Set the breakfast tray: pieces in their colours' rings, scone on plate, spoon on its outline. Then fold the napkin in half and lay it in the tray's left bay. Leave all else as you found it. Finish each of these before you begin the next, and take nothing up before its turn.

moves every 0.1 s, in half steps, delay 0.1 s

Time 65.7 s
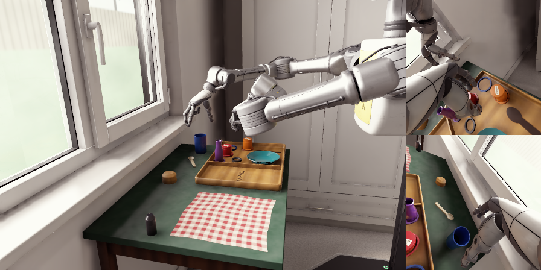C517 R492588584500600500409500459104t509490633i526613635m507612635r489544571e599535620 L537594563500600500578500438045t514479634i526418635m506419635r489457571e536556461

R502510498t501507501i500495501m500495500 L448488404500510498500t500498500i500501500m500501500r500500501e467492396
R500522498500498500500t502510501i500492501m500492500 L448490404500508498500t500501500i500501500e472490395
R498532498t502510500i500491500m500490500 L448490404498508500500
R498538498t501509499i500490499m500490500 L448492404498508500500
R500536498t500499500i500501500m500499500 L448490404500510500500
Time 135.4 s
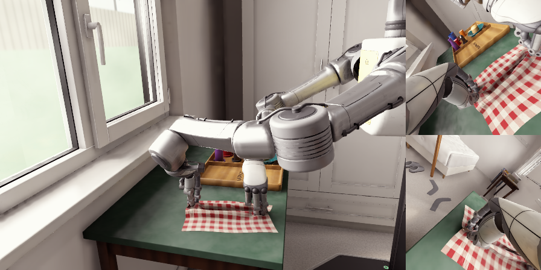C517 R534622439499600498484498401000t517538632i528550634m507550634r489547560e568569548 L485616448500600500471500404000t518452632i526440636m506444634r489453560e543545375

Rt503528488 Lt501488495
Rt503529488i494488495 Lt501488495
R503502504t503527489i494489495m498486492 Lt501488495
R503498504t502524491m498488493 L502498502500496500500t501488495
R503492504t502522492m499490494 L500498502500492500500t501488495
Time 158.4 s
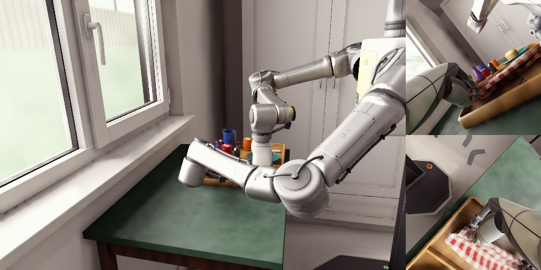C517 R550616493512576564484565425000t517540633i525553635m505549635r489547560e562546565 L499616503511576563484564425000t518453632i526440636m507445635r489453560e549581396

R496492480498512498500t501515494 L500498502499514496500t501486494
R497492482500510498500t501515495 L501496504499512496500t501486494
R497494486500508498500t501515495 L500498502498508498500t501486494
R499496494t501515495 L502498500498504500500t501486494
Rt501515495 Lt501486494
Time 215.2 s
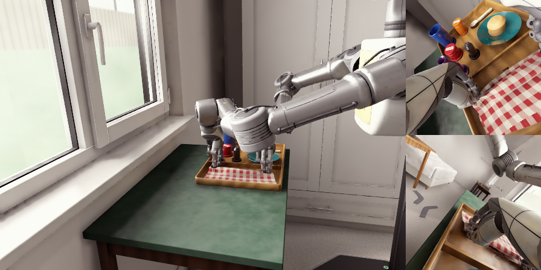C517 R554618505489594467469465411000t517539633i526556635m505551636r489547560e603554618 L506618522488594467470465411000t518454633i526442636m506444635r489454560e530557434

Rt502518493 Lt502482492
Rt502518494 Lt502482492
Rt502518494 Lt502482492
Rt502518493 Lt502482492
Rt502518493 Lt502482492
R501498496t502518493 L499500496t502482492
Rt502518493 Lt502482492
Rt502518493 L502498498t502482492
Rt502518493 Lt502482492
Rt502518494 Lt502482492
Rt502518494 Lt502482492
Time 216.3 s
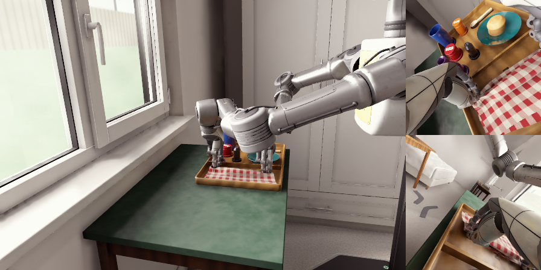C517 R554618505489594467469466411000t517539633i526556635m505551636r489547560e603554618 L506618521488594467470465411000t518454633i526442636m506444635r489454560e530557434

Rt501517494i498493497m501491494 Lt501484494i497511496m499508496
R502498498t500508497i499500499m501501497r500498504 Lt500495498i499503498m500500499r500501504
R502496498t499497500i500509500m501513499r500497507 Lt498508500i499493499m501490500r500503507
R502494498t499492501i500513501m500516500r500498506 L502496498t498514501i500488500m501487501r500502506
R502496500504500499500t498489502i500511501m500515501r500499506 L502494498504500497500t497516502i500488500m500488501r500501506
R503496504508500499500t499494501m500507501r500499505 L502494500513500495500t499508501i500494500m500494500r500500505
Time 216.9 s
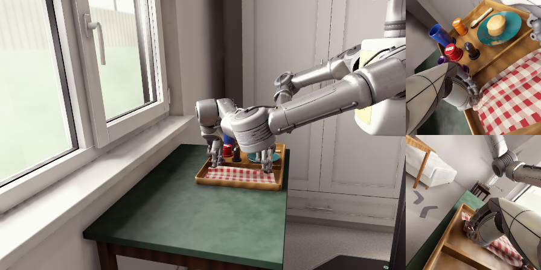C517 R554618505489594468469466411015t516535634i526567635m507566635r489544567e603554618 L505618521489594468470466411015t516464634i526433635m507433635r489456567e530557434

R503496506511500496500i500501500 L502496502521500492500i500499500m500499500
R503496508515500495500 L503496504525500491500
R504494509517500495500e468452492 L503494508525500491500
R506490511519500494500e466446490 L503490508523500494500
R506482509517500495500 L503482506519500494500
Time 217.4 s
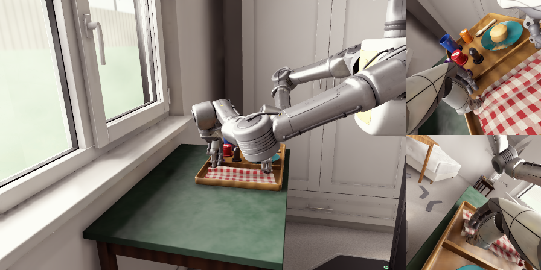C517 R554617508493598480468479408023t515531634i526570635m507570636r489543571e597544617 L506617524496599487468486406022t515469634i526430635m507431635r489456571e532562427

R505472503511500496500 L503470504
R500460500509500496500 L502456500506500497500
R502446498511498496500 L502440500
R502434498515500495500 L501426492506500499500t500503500i500497500m500497500
R502422498517500495500 L498414476506500499500t499506500i500494500m500493500
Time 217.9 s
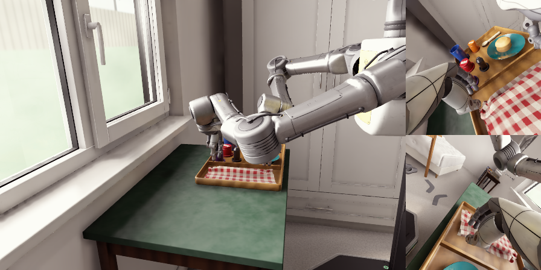C517 R555607509497600491468491406023t515531634i526570635m507570636r489543571e590528615 L506605525498600495468495405022t515469634i526430635m507430635r489456571e531558424

R502414500515500495500t500498500i500503500m500503500 L494414456506500497500t499509500i500491500m500490500
R504412501t499494500i500506500m500506500 L491424439506500497500t498510500i500490500m500489500
R505420505t499491500i500509500m500509500 L488438425t499508500i500492500
R503430508t498490500i500510500m500510500 L485446419e501466439
R503444506t499492500i500508500m500508500 L485454421
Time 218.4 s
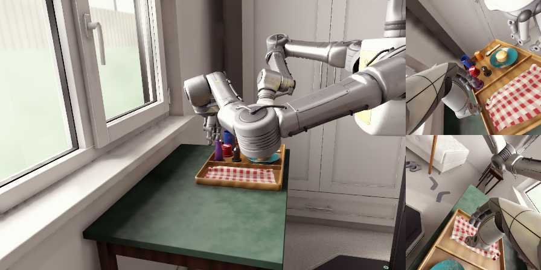C517 R555585511499600500467499405037t514524634i526577635m507578636r489543571e591503613 L504586510499600500468500405048t513481634i526417636m507417635r489456571e530549408

R505456503 L487462431
R502472502 L491470443
R502488502 L492476457
L495484472
L500492488
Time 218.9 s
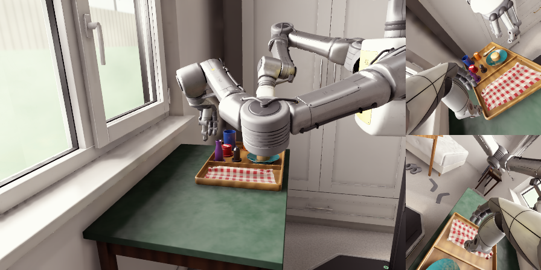C517 R556577511499600500467500405050t513518634i526584635m507584636r489543571e593496613 L500577495500600500468500405050t513482634i526416635m507416635r489456571e532545398

hold
R502498500 L502498500
hold
hold
hold
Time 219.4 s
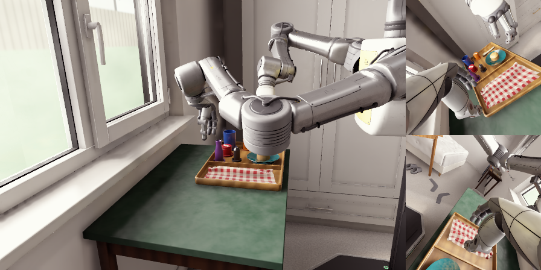C517 R556577512500600500467500405050t513518634i526584635m507584636r489543571e593496613 L500576494500600499468499405050t513482634i526416635m507416635r489456571e532544397

hold
L502498502
L505498503
hold
hold
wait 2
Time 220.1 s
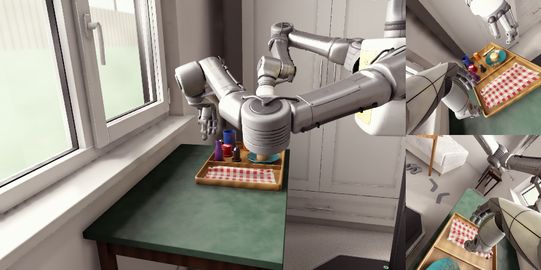C517 R556577512500600500467500405050t513518634i526584635m507584636r489543571e593496613 L500576494500600499468499405050t513482634i526416635m507416635r489456571e531545398

hold
hold
hold
hold
hold
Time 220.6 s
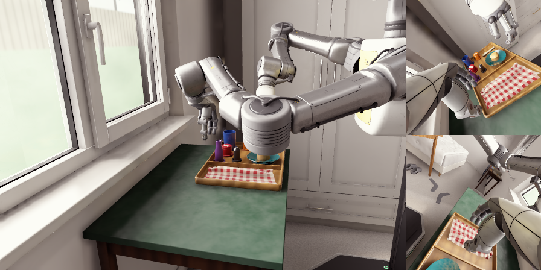C517 R556577512500600500467500405050t513518634i526584635m507584636r489543571e593496613 L500576494500600499468499405050t513482634i526416635m507416635r489456571e531545398

done
